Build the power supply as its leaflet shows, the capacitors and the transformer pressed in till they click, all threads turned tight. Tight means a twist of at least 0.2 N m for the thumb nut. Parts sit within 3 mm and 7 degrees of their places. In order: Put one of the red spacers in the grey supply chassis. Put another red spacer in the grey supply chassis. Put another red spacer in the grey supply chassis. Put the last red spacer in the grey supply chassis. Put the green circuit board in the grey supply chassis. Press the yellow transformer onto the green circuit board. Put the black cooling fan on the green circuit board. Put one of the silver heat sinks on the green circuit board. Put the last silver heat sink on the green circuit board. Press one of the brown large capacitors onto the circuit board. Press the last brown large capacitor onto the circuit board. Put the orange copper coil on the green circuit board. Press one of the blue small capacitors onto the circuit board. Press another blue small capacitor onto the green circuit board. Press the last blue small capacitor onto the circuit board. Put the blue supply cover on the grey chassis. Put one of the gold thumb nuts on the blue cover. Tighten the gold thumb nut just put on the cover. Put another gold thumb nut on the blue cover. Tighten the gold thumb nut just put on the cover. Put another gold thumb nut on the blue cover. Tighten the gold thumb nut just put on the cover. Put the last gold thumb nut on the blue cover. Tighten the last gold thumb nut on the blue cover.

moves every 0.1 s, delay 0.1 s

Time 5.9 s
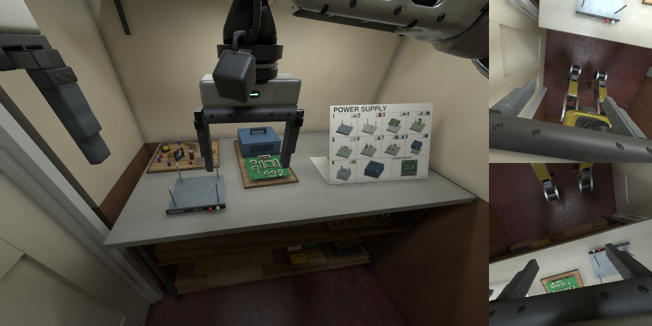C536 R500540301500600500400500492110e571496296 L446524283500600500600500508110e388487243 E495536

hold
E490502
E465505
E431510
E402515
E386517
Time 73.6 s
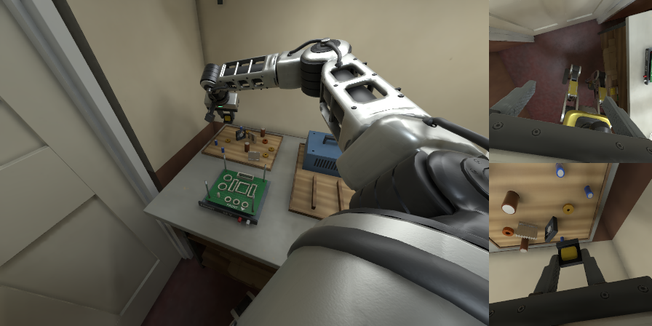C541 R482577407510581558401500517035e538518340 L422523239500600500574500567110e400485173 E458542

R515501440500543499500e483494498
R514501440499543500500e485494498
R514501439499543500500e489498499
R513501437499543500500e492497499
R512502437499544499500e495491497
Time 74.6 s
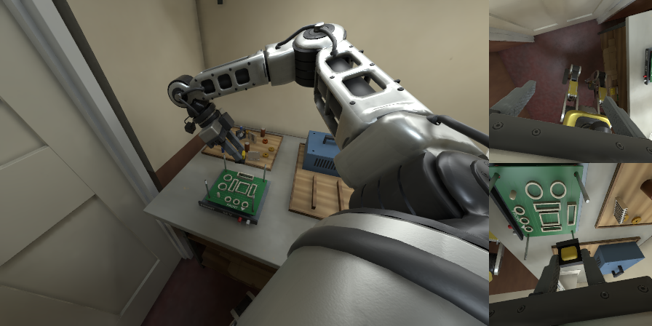C541 R496577342558581489519500598035e534514339 L422523239500600500574500567110e400485173 E458542

R500501486499509500500
R500500495
hold
hold
R500505501
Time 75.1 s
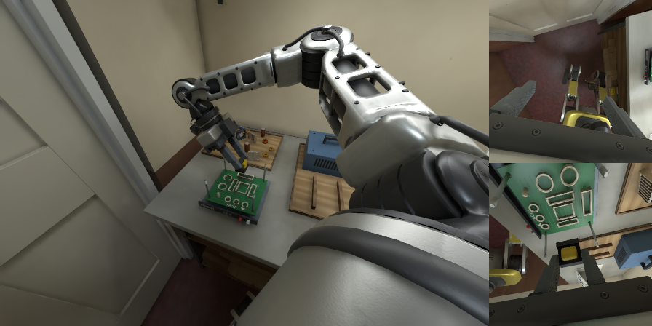C541 R497577335555581479535500594035e536514339 L422523239500600500574500567110e400485173 E458542

R501511501
R501519501
R500527500
R500534500
R500537500
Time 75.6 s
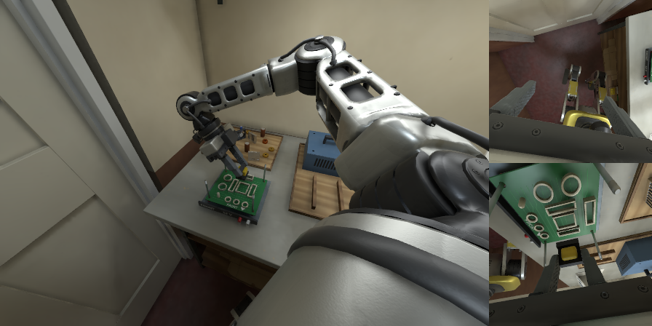C541 R497586335556580479535500594035e535518340 L422523239500600500574500567110e400485173 E458542

R500531500
R500521500
R500514500
R501512500
R501510499e497501500
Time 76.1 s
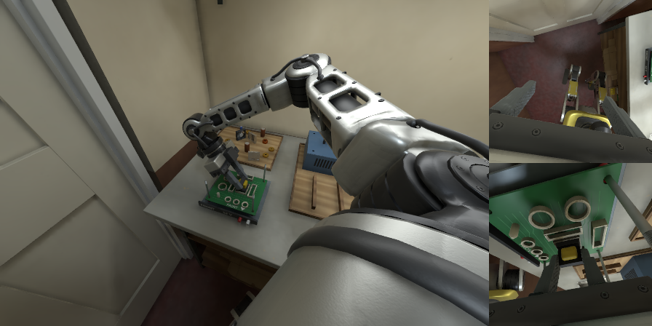C541 R497599335555581479535500594035e533525341 L422523239500600500574500567110e400485173 E458542

R502508499
R503509499
R503510499
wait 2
R501504500
R500500500
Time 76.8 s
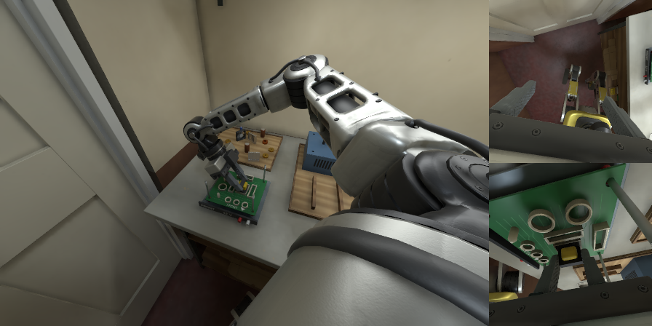C541 R497601335556581479535500594035e532525341 L422523239500600500574500567110e400485173 E458542

R500499500
R500499500500500500510
R500499500500500500505
hold
hold
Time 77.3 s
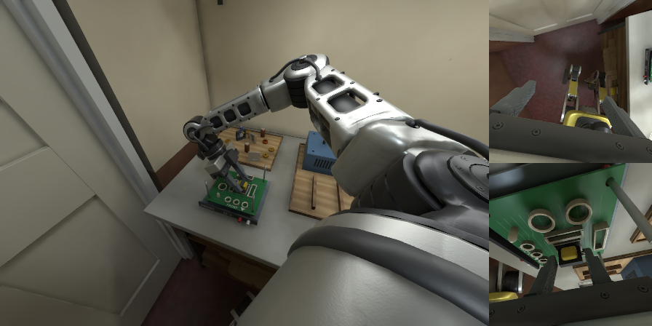C541 R497601335556581480535500594040e532525341 L422523239500600500574500567110e400485173 E458542

hold
R500496500
R500490500
R499473500
R499459504501501501518
R499459521503505507500
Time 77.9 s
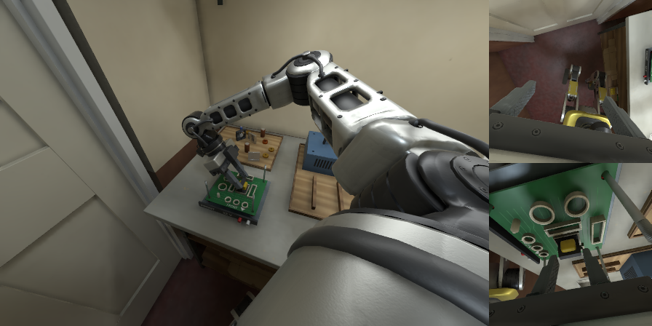C541 R497595335555581479535500594040e533523340 L422523239500600500574500567110e400485173 E458542

R498468540506509514500
R497485558509513519500
R496499569511515522500
R497509574514516522500
R497514575516516522500e513508500
